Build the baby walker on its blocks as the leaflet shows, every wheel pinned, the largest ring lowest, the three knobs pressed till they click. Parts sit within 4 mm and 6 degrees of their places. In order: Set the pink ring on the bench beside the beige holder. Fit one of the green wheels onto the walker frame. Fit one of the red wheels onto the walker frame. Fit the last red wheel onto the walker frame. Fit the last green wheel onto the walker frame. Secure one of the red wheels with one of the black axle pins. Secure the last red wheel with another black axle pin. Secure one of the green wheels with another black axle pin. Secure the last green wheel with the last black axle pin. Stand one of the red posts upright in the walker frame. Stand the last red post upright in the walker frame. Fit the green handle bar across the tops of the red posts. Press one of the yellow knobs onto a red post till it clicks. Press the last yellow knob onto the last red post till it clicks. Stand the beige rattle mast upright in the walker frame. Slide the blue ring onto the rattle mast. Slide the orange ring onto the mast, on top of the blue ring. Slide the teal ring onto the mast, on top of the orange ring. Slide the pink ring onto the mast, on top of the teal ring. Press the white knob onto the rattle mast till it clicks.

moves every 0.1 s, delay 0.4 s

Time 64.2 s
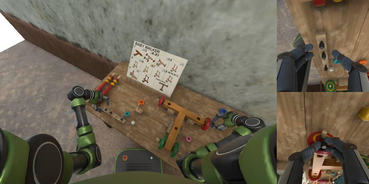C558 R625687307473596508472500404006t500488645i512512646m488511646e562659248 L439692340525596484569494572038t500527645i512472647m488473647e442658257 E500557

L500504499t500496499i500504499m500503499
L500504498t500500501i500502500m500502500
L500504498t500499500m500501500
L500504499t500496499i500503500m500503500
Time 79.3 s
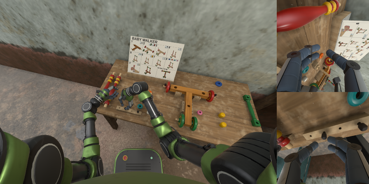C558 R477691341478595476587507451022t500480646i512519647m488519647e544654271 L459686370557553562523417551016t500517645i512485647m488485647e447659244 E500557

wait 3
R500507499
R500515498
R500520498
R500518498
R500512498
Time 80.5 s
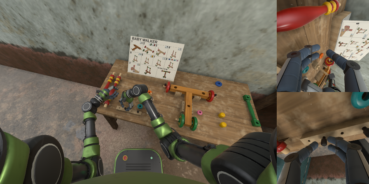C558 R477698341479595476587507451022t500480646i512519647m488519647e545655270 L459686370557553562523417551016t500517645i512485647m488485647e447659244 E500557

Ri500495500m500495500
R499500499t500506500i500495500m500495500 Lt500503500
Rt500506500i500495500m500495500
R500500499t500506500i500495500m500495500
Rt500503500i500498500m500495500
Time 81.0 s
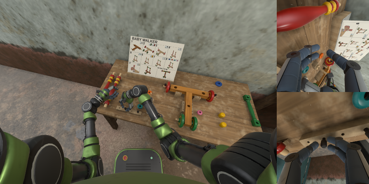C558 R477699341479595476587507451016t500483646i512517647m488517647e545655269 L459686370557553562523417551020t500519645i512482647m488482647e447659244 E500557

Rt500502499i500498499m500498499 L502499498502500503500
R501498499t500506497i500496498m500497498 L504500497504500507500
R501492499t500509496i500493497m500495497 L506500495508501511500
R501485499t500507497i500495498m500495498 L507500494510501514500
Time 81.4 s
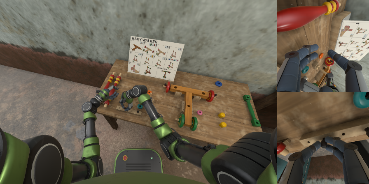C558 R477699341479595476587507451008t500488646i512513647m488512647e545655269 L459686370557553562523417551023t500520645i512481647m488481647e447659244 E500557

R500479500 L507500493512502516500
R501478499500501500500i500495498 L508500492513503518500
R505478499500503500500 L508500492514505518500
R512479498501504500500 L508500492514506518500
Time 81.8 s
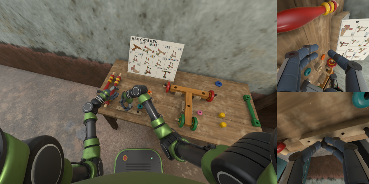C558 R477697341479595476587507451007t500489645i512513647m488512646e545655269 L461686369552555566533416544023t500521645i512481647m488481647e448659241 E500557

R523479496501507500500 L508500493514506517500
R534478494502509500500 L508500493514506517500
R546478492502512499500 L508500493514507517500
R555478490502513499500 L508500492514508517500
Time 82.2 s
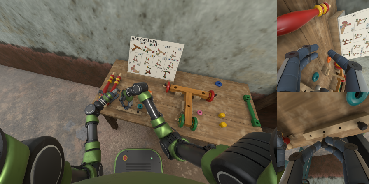C558 R478689341478595477585508449006t500489645i512513647m488512646e545655269 L463686366543554573553420528023t500521645i512481647m488481647e449658237 E500557

R560480489502514499500i500493498m500494498 L507501492514509516500
R562482489502514499500t500507497 L507501493513509516500
R562484488502515499500t500508497m500493498 L507501493513510516500
R562485487501514499500i500492497 L507500493513510516500
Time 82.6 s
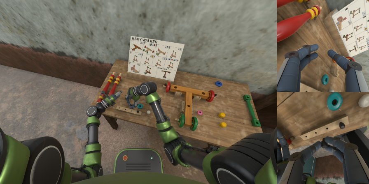C558 R493682339475595483578509438006t500489645i512513647m488512646e551657261 L466686364538549578571430510023t500521645i512481647m488481647e449658235 E500557

R562486487501514499500 L506500493513511516500
R563487487501514498500 L506500494513511516500
R563488486501514498500 L506500494513511516500
R563488485500513498500 L506501494512511515500
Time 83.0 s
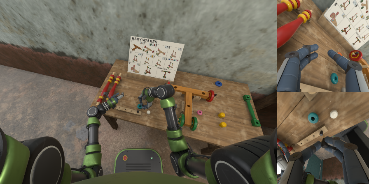C558 R515675335473596490565510425006t500490645i512513647m488512647e556659250 L468687362538543582583445490023t500521645i512481647m488481647e449658235 E500557

R562488485500513498500 L506500494512512515500
R562489485499513498500 L506500494512512515500
R562490484499513498500 L506500494511513516500
R562490483499513499500 L506500494511513516500
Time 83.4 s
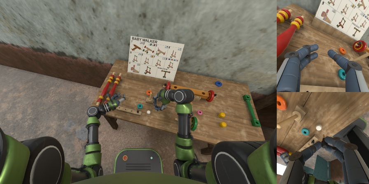C558 R537671331473596495552511415006t500490645i512513647m488511647e557659242 L470687360541538583589466471023t500521645i512481647m488481647e449658236 E500557

R562490482499513499500 L506500494511513516500
R562490481498512499500 L506500494511513515500
R562491480497512499500 L506500494511513515500
R562492479497512499500 L505500494511513516500
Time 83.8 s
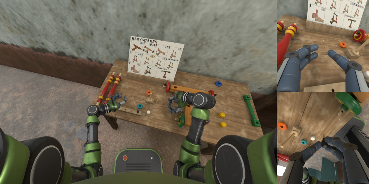C558 R559667325474596499537510408006t500490645i512513647m488511647e555659240 L472687358547535581588489454023t500521645i512481647m488481647e448658237 E500557

R559493480497511499500 L505500494511513516500
R554495480497510500500 L505500494510513516500
R544500483497508500500 L506500494510513515500
R535506485498506500500 L506500495510513516500
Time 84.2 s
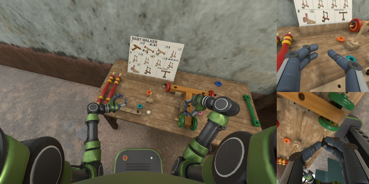C558 R581664319474596501522507403006t500490645i512513647m488511647e556659244 L475687356553533578579512440023t500521645i512481647m488481647e448659239 E500557

R525514489498505500500 L505500494510514516500
R519521491498505500500t500504498i500494497m500496498 L505499494510514516500
R513530493498506500500t500504499 L505499494510514515500
R508535495498506500500i500494498 L505499495509513515500
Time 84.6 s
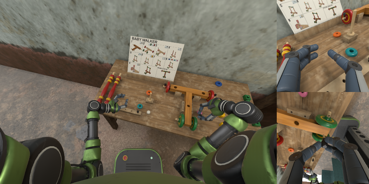C558 R598664312473596501511504401006t500490645i512513647m488511647e560659248 L477688354559534573564535432023t500521645i512481647m488481647e447659241 E500557

R504527496498505500500 L503499497507508510500
L501500498503504505500
R500503499
hold
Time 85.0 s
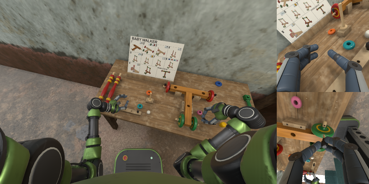C558 R604673310473596501504502400006t500489645i512513646m488511646e558659246 L479688352564538567543554428023t500521645i512481647m488481647e447659242 E500557

L500499499
hold
hold
hold
R499499499
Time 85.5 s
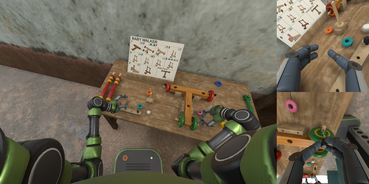C558 R604677310473596500502501400006t500489646i512513647m488511646e556659245 L479688352565539566538558428023t500521645i512481647m488481647e447659243 E500557

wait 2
R500508499500501501500 L501500498504505506500
R500515499499503501500 L503499496507509511500
R500514499 L505499495510513515500
L506499494510514515500
L506500494510514516500
L505499494510513516500
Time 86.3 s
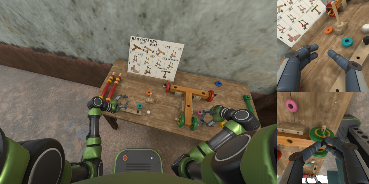C558 R604678310472596500502501400006t500489646i512513647m488511646e555659245 L480688352565540565534561428023t500521645i512481647m488481647e447659243 E500557

L506499494510513516500
L506499494510514515500
L506499494510514515500
L505499494510514515500
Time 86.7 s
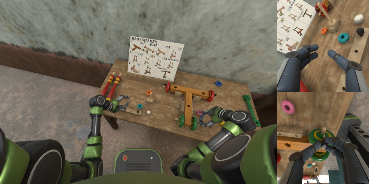C558 R604681310472596500500500400006t500489646i512513647m488511646e555659244 L482688350568545559509574433023t500521645i512481647m488481647e447659243 E500557

L505499494511514515500
L505500494510514515500
L506499494510514515500
L506499494510514515500
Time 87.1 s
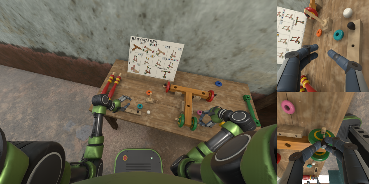C558 R604681310472596500500500400006t500489646i512513647m488511646e555659244 L484688348568551553484581444023t500521645i512481647m488481647e446659243 E500557

L506499494510514515500
L506499494510514515500
L506500494510515515500
Rt500506498m500497499 L506500494510515515500
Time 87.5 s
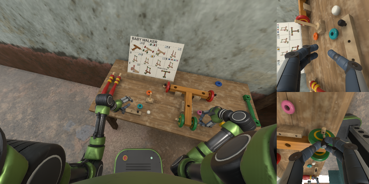C558 R604681310472596500500500400006t500489646i512513647m488511646e555659244 L486688346567557548460582459023t500521645i512481647m488481647e446659242 E500557

L506499494510515515500
L506499494510515514500
L506500494510515514500
L506500494509516514500
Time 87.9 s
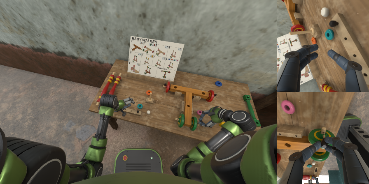C558 R604681310472596500500500400006t500489646i512513647m488511646e555659244 L488688344564564543439576478023t500521645i512481647m488481647e445659241 E500557

L506499494509516514500
L505499494509516514500
L506500494509516514500
L506500494508516514500
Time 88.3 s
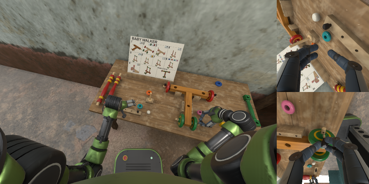C558 R604681310472596500500500400006t500489646i512513647m488511646e555659244 L490688342559570540424565500023t500521645i512481647m488481647e444659240 E500557

L506500493508516514500
L506499493508516514500
L506500493507517514500
L506500494506517514500
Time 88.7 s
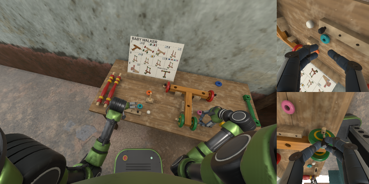C558 R604681310472596500500500400006t500489646i512513647m488511646e555659244 L492689340554576536416549523023t500521645i512481647m488481647e443659239 E500557

L506500494506517514500
L507500494506517514500
L507501493505518514500
L507501493504518514500
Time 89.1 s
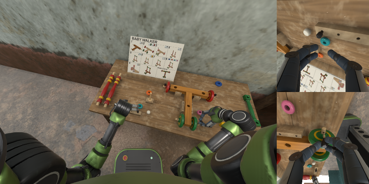C558 R604681310472596500500500400006t500489646i512513647m488511646e555659244 L494689338547582533416531544023t500521645i512481647m488481647e442658239 E500557

L506501494504517514500
L506501494503517514500
L506502494502516514500
L506503495501515513500
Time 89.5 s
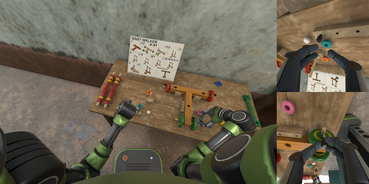C558 R604681310472596500500500400006t500489646i512513647m488511646e555659244 L497689336539588529423513563023t500521645i512481647m488481647e442658239 E500557

L504503497501512510500
L502502498501508507500
L501501498501505504500
L500500499500502502500
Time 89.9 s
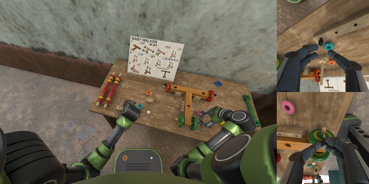C558 R604681310472596500500500400006t500489646i512513647m488511646e555659244 L499690334528593525437498578023t500521645i512481647m488481647e442659241 E500557

hold
hold
hold
hold
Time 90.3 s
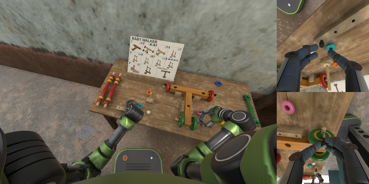C558 R604681310472596500500500400006t500489646i512513647m488511646e555659244 L500691333522595523446493584023t500521645i512481647m488481647e443659241 E500557

hold
L499500498
L498500498
hold
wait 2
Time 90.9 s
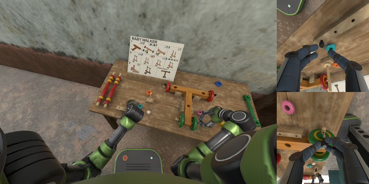C558 R604681310472596500500500400006t500489646i512513647m488511646e555659244 L500691333522595523446493584023t500521645i512481647m488481647e443659241 E500557

R500503500 L500507501
R501505500 L501515501
R501507500 L501519502499500500500
R500506500 L501517501
R499506499 L501511500500500500500
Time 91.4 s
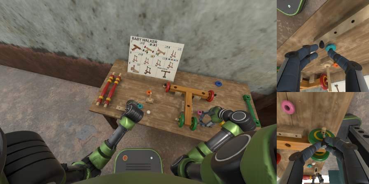C558 R604681310472596500500500400006t500489646i512513647m488511646e555659244 L499691333522595523446493584023t500521645i512481647m488481647e443659241 E500557

R499505499
R499506498
R498506498
R498507498
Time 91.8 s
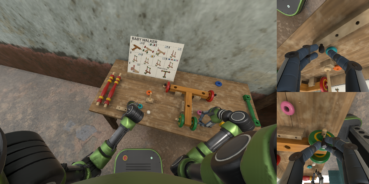C558 R604684310472596500500500400006t500489646i512513647m488511646e554659244 L500698334522595522446494584023t500521645i512481647m488481647e443659241 E500557

R499507499
R499508499
R499507499
R499505499
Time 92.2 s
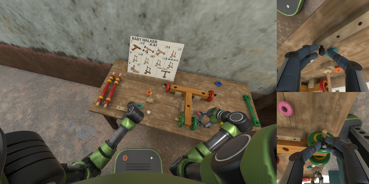C558 R604686310472596500500500400006t500489646i512513647m488512646e553659243 L500699334522595522446493584023t500521645i512481647m488481647e443659241 E500557

hold
hold
hold
Rt500503499i500497499m500499500 L499501500t500495500i500506500m500506500
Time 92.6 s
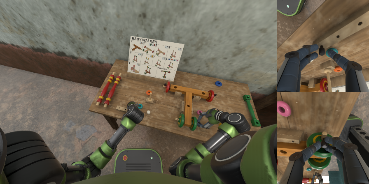C558 R604689310472596500500500400006t500489646i512513647m488512646e553659243 L500698334522595522446493584023t500521645i512481647m488481647e443659241 E500557

R500498499t500501500i500499500m500499500 L499502500499500500500
Rt500498500i500502500m500501500 Lt500495500i500506500m500506500
R500497499t500497500i500503500m500503500 Lt500495500i500506499m500506499
R502491499501498500500t500496500i500504500m500504500 Lt500495500i500506499m500506499
R503483500501496500500i500503500 Lt500499500i500503500m500505500
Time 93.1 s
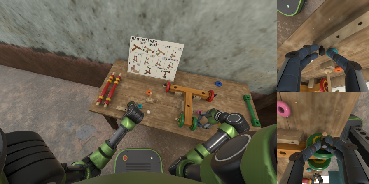C558 R604689310472596500500500400007t500489646i512513647m488512647e553659243 L500699334522595522446493584016t500517645i512484647m488484647e443659241 E500557

R503478504502494500500t500497500i500501500m500501500 Lt500498499i500502499m500501500
R501478509503492500500i500499500 L500498499t500494497i500504498m500503498
R496482516504490501500 L500492499t500491496i500507497m500505497
R492486523504488501500 L500485500m500506497
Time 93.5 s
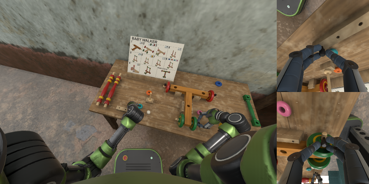C558 R605686310472596500502500400014t500485646i512517647m488516647e554659244 L500699334522595521446494584009t500514646i512488647m488489647e443659242 E500557

R486491531505485501500 L499480500500501500500
R481494538507482500500 L500478499500502500500
R478498542508480501500 L503476499500505500500
R477500543508480501500 L508474497500508500500
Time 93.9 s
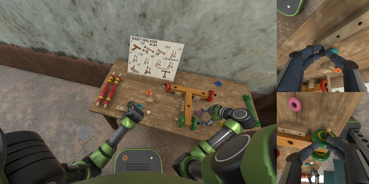C558 R604680315471596500513504401016t500483646i512516647m488516647e559659248 L500697334522595521446494584007t500513645i512489647m488489646e443659242 E500557

R479500541508482501500 L517473496500512500500
R481499537508484501500 L526473494500515500500
R485497529507487501500 L536475492500518500500
R489496521505490501500 L544477491500520500500
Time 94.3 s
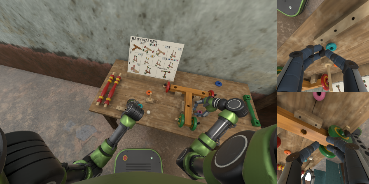C558 R597679330471596501536512407016t500483646i512516647m488516647e564658254 L501689334523595520450494587006t500512645i512489647m488489646e444659243 E500557

R494497512 L550480490500522500500
L553482490499522500500
L554484490499522500500
L554486489499522500500
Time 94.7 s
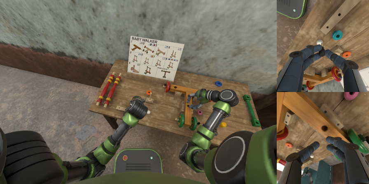C558 R591679341469595504551520416016t500483646i512516647m488516647e568657260 L513680331526595515469494595006t500512645i512489647m488489646e449659248 E500557

L555489489499522500500
L555492488498522500500
L556495487498522499500
L556498485498522500500
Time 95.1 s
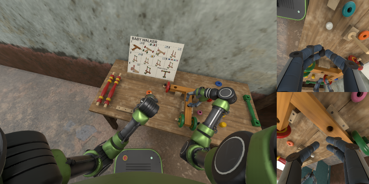C558 R590678343469595504553521418016t500483646i512516647m488516647e568657261 L532674328528596506496495600006t500512645i512489647m488489646e458657256 E500557

L552502485498521500500
L548506486498519500500
L538512488498516500500
L528515491499513500500
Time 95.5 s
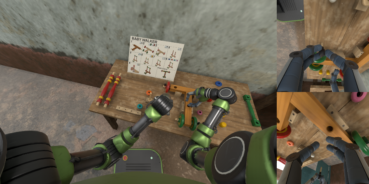C558 R590678343469595504553521418016t500483646i512516647m488516647e568657260 L553672323528596496524497597006t500512645i512489647m488489646e469654262 E500557

L517518494499510500500
L509517496500508500500
L503512498
hold
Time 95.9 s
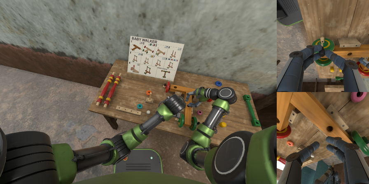C558 R590678343469595504553521417016t500483646i512516647m488516647e568657260 L568676319525596488544500590006t500512645i512489647m488489646e477651266 E500557

L500501499
hold
hold
L499502499
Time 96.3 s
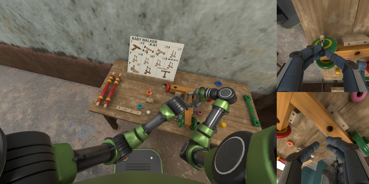C558 R590678342469595504553521417016t500483646i512516647m488516647e568657260 L570681318524596486550500587006t500512645i512489647m488489646e478651266 E500557

L498506500
L498508500
L498507500
L499505499
L499505498
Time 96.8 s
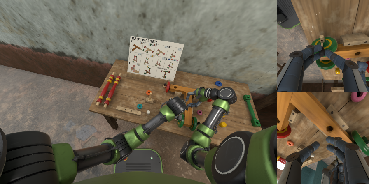C558 R590678343469595504553521417016t500483646i512516647m488516647e568657260 L570682318524596486550500587006t500512645i512489647m488489646e478651266 E500557

L499506498
L499507498
L499507499
L500507499
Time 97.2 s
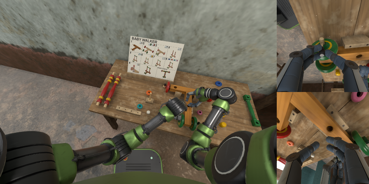C558 R590678343469595504553521417016t500483646i512516647m488516647e568657260 L570684318524596486550500587006t500512645i512489647m488489646e477651265 E500557

L500508499
L499507499
L499505499
hold
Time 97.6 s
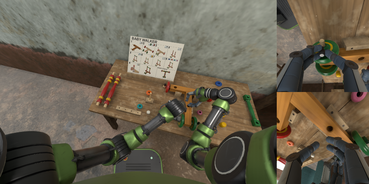C558 R590678343469595504553521417016t500483646i512516647m488516647e568657260 L570687318524596486550500587006t500512645i512489647m488489646e477651265 E500557

L499500499
hold
hold
Rt500493500i500507500m500508500 L499499499500501500500t500497499i500504499m500503499
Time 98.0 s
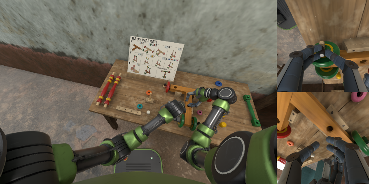C558 R590678343469595504553521417016t500483646i512516647m488516647e568657260 L570689318524596486550500587006t500512645i512489647m488489646e476652265 E500557

Rt500489500i500511500m500511500 L499498499t500499500i500500501m500501500
Lt500502500i500498500m500498500
L499498499t500503500i500497500m500497500
L498494500499499499500
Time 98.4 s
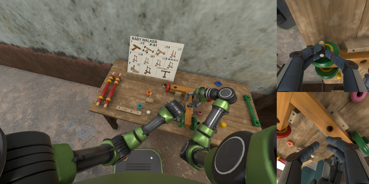C558 R590678343469595504553521417019t500481646i512517647m488517647e568657260 L570689318524596486550500587006t500513645i512489647m488489646e476652265 E500557

R498499499 L496489501498498499500
R490499502501499499500 L492487502496494497500i500498500m500498500
R481499505501497498500 L489488503494491496500
R469497509501496497500 L485491503492487494500
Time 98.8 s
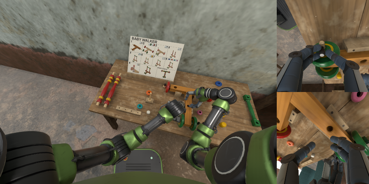C558 R590678343469595504553521417037t500472646i512527647m488526647e568657260 L570689318524596486550500586012t500515645i512487647m488486647e476652265 E500557

R460495511501495497500 L481492504490484493500t500501501
R453492513502495496500 L479494505489483492500
R450490515503494496500 L477495505489482492500
R447489516503494496500 L477497505489482492500
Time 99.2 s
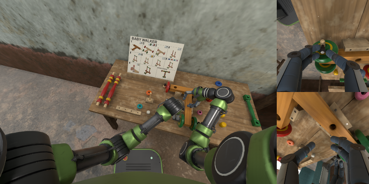C558 R585678344470595504555520419038t500472646i512527647m488527647e566657260 L567685319530594482542504591014t500516645i512485647m488485647e474652265 E500557

R446488516503494497500 L477498504489482492500
R446487515503494497500 L477498505489482493500
R446487515503494497500 L476499504489481493500
R445487515503494496500 L476499504489481493500
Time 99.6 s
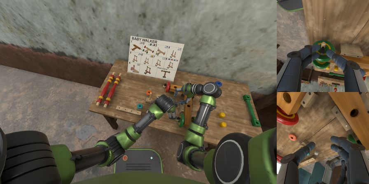C558 R568675350475597504562519424038t500472646i512527647m488527647e562657260 L560683321544587478522514597015t500517646i512485647m488485647e468655263 E500557

R445488516503493496500 L476500504489481492500
R445489515504493497500 L476500504490482492500
R445491515504493497500 L476500504490481493500
R445493515504493497500 L477500504490481493500
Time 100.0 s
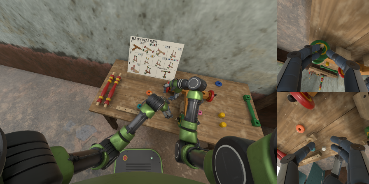C558 R549671356479598505568518429038t500472646i512527647m488527647e560657263 L552682323557579478501526597015t500517646i512485647m488485647e461656260 E500557

R445496515504493497500 L477500503489481493500
R445498515504494498500 L477501503489481493500
R445501515504494498500 L476501504490481493500
R445504515504493498500 L476501503490481493500
